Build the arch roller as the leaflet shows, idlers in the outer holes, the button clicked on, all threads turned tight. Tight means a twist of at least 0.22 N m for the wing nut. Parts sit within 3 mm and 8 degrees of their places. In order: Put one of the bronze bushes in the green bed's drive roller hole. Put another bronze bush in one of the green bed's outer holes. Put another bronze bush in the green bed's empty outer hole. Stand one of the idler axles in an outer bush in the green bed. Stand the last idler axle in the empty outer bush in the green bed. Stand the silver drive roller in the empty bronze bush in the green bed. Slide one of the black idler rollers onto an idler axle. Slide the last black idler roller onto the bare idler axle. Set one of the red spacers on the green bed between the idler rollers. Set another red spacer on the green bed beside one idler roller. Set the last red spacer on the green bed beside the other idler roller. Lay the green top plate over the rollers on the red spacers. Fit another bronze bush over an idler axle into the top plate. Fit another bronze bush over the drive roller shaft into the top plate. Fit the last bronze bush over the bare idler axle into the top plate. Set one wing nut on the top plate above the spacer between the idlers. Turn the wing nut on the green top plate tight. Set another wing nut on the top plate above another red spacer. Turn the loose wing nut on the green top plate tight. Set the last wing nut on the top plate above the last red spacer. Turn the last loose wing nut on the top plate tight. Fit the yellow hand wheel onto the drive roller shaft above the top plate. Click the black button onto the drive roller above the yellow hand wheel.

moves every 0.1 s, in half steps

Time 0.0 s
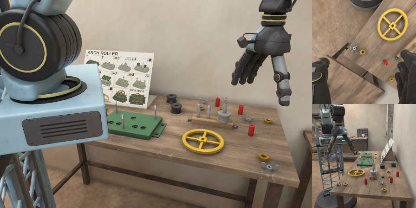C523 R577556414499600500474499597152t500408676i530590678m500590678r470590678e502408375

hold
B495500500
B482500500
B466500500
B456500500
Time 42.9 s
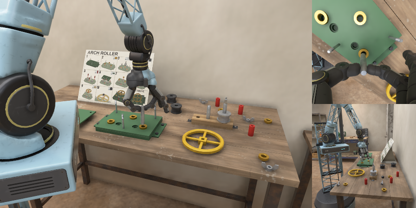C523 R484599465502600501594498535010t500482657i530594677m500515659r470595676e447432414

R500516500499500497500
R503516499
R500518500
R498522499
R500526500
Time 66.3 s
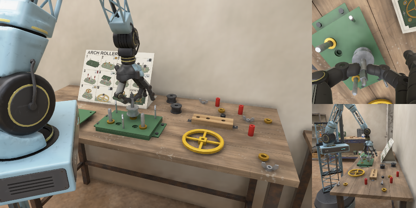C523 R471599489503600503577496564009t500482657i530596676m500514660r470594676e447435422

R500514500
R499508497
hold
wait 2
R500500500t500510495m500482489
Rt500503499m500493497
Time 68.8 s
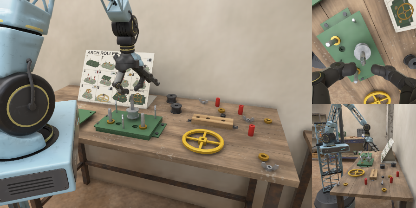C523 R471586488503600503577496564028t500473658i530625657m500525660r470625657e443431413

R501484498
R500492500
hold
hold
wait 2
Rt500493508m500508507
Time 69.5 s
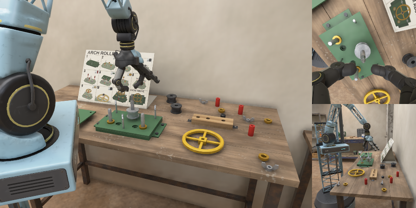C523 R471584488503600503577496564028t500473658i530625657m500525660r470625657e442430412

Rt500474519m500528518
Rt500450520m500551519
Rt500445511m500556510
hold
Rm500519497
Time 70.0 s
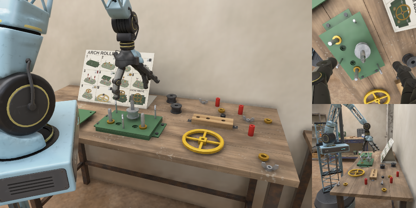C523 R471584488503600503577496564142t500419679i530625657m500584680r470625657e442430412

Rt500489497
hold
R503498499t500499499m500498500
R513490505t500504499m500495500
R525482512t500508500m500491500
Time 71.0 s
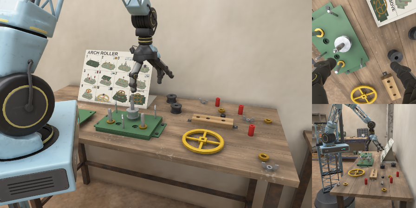C523 R491581499501600502575498566123t500424676i530625657m500571678r470625657e453435418

R615508557498494499500t500506500m500489500
R612514558497494501500t500507499m500489500
R607528555499494502500t500507499m500489500
R586556543t500508499m500488500
R560582528501496498500t500508500m500488500
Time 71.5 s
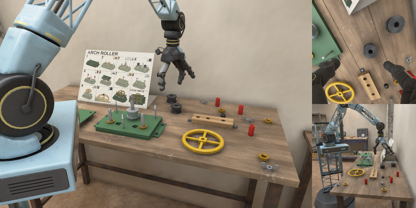C523 R519587513499600500572501570097t500434676i530625657m500554678r470625657e471451432

R532588516t500509500m500490500
R513578510t500509500m500495500
R501560503t500510500m500497500
R498544499t500509500
R498528499t500509500
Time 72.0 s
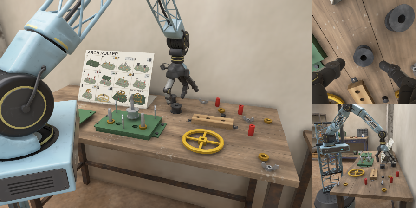C523 R524606515500600500571500571076t500446676i530625657m500545678r470625657e478461440

R500516500t500502500i500499501m500494499r500499501
Rt500510499i500495504m500481497r500495504
R500502500t500502500i500501500m500501500r500500499
Rt500503500i500501499m500505501r500501499
hold
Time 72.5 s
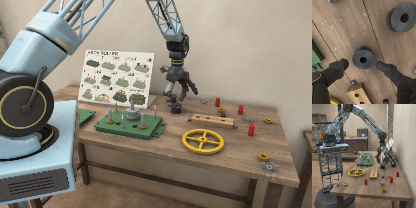C523 R524608515500600500571500571064t500453676i530623658m500540678r470623658e479462441

R498502499
R498516499
R498532499
R499542497499498502500
R499538497
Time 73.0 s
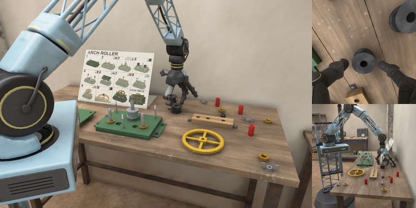C523 R523614515500600500570501571068t500453676i530624657m500544678r470625657e480465443

R500526500
R500516500
R500508500
hold
hold
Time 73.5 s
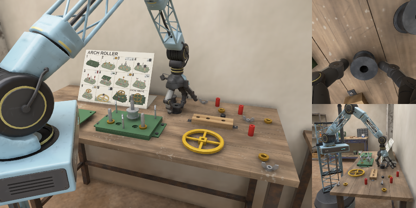C523 R523618515500600500570501571067t500453676i530624657m500544678r470625657e481468444

Rt500502500m500498500
Rt500505500m500495500
hold
Rt500505500m500495500
Rt500505500m500494500
Rt500505500
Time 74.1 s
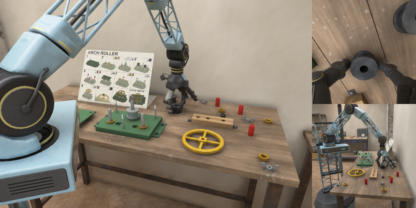C523 R523618515500600500570501571056t500458676i530624657m500538678r470625657e481468444

Rt500505500m500494500
Rt500505500m500494500
Rt500505500m500494500
Rt500505500m500499500
Rt500504499m500493498
Rt500512496i500495505m500479493r500494505
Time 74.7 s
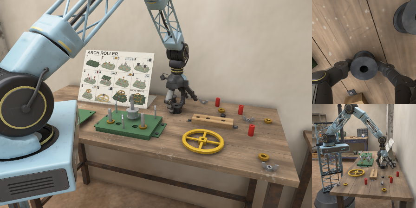C523 R523618515500600500570500571045t500464676i530624657m500533679r470625657e481468444

Rt500521493i500493506m500466487r500493506
Rt500524492i500493506m500462485r500493506
Ri500492506r500492506
Ri500492506r500492506
Ri500492506r500492506
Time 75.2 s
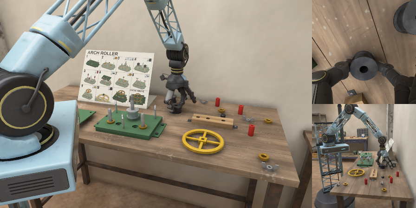C523 R523618515500600500570500571041t500466675i530616664m500530678r470615664e481468444

Ri500492505r500492505
Ri500492505r500492505
R500496500i500493504r500492505
R500480500i500492504r500492505
R499460497
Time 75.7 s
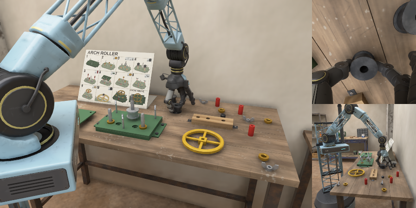C523 R523617515500600500570501571041t500466675i530603672m500530678r470603673e481467444

R493434492i500494503r500497502
R486414480500498500500i500494503m500463485r500499500
R469404461500496500500
R452406440500492500500
R436426419500490500500r500498501
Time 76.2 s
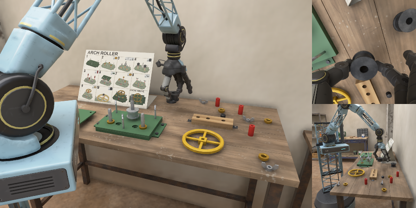C523 R517597508500600500568500573041t500466675i530595676m500530678r470599675e473452432

R427446407499490502500
R422468399499490502500
R420480398499490502500
R420490398497490501500
R424492403497490501500
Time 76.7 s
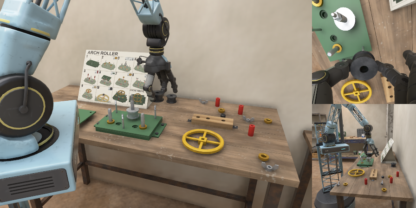C523 R497589482501600501561499579041t500466675i530595676m500530678r470597676e458435413

R433496417497492501500
R446500434499496502500
R461508452499498502500
R475512467498498503500
R487512483
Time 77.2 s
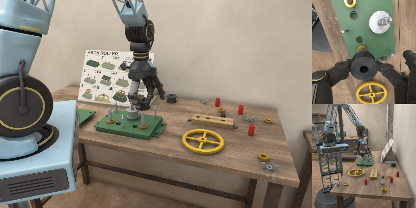C523 R484590466500600501557499582041t500466675i530595676m500530678r470597676e450429404

R497510494
hold
hold
R500496500
hold
R500498500
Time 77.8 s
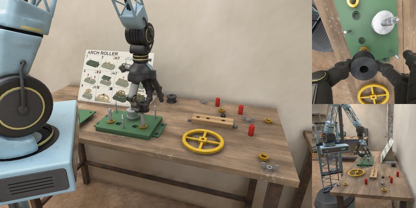C523 R484592465499600500557500582041t500466675i530595676m500530678r470597676e451430404

R499506502504500498500
R497516501506500494500
R497518501505500496500
R498514499
R500516500
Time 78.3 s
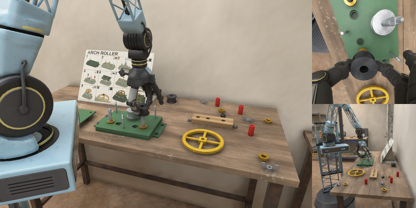C523 R484596465502600503557497582041t500466675i530595676m500530678r470597676e452430406

R498526499
R500538500
R500546500
R500546500
R498538499
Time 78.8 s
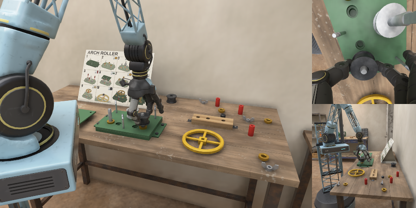C523 R484608465502600503557497582041t500466675i530595676m500530678r470597676e457435414

R498524499
R499512497
R501504498
hold
R500498500
hold
R500500500t500517495m500471489r500499500
Rt500506499m500490498r500499500
Rt500499500m500500501r500501500
Rm500501500r500501500
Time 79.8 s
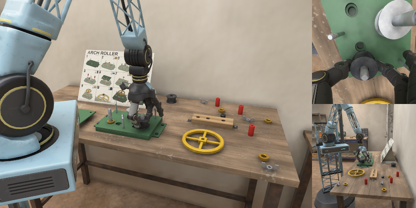C523 R484611465502600503557497582044t500464675i530595676m500532679r470598676e459437418

Rt500499500
Rm500500499
Rt500498500m500502500
Rt500493500i500510495m500508500r500509495
Rt500487500i500517491m500512499r500515491
Rt500489500i500517490r500516490
Rt500494501i500516489m500506500r500515490
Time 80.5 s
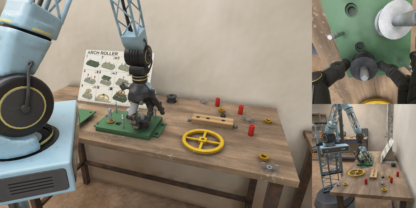C523 R484611465502600503557497582064t500455675i530609669m500542678r470610669e459437418

Ri500513490r500513490
R500496500i500511491r500510492
R500482500i500507494r500506495
R500464500i500504496
R502440501
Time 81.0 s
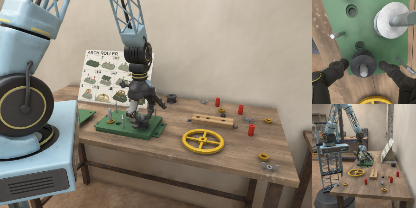C523 R484607465502600503557497582069t500453676i530623658m500545678r470623658e457435415

R506426510
R521430544
R537448579i500501500
R549478607
R552502613
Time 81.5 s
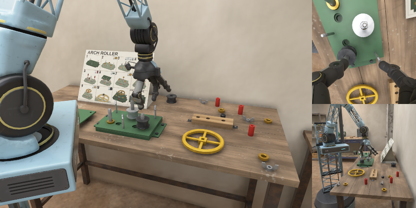C523 R490593480502600503557497582069t500453676i530626656m500545678r470624657e456434412

R554514614
R553518616501496498500e537552575
R550518610501484498500e539554569
R546516601503466499500e547554555
R541514584503448499500
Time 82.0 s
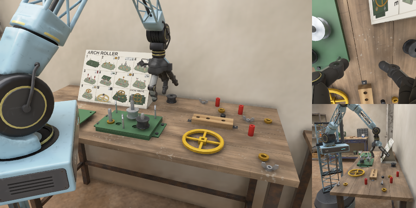C523 R504597509501600502546498589069t500453676i530625657m500545678r470624657e468448431

R536512569501434498500
R529510561500430500500
R528508556500430500500
R527508553500430500500
R524508553499430497500
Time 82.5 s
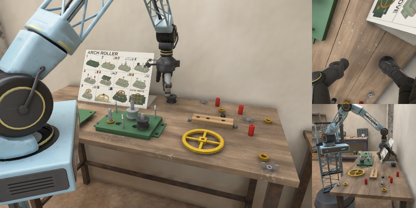C523 R512599526499600501485498599069t500453676i530625657m500545678r470624657e481461437

R524510553499430497500
R524512553498430499500
R526512554500432500500
R524512553501436498500
R520514549501446498500
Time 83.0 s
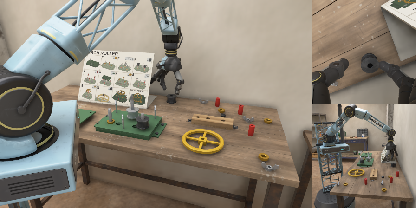C523 R518602540499600500429499571069t500453676i530625657m500545678r470624657e491475443

R516516544501456498500
R509520536501470498500
R503520523501480498500
R498516511
R498512503
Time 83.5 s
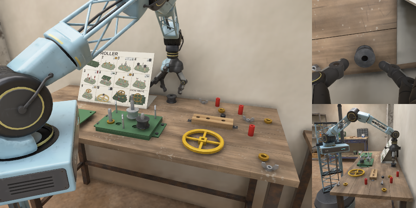C523 R520607548500600500413500550069t500453676i530625657m500545678r470624657e494485448

R498506499500500500500
hold
hold
R498518499
R497536498
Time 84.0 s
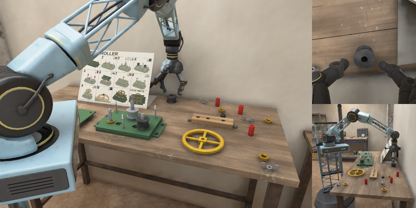C523 R520608548500600500413500550069t500453676i530625657m500545678r470624657e494486449

R498544499
R500536500
R501528498
R498518499
R498506499
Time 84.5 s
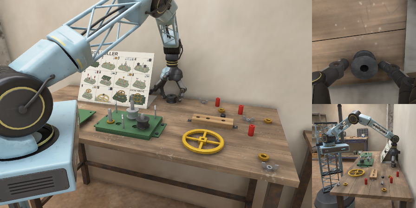C523 R520618548500600500413500550069t500453676i530625657m500545678r470624657e495490451

hold
hold
Rt500504500m500496500
Rt500505500m500495500
Rt500505500m500495500
Rt500506500m500495500
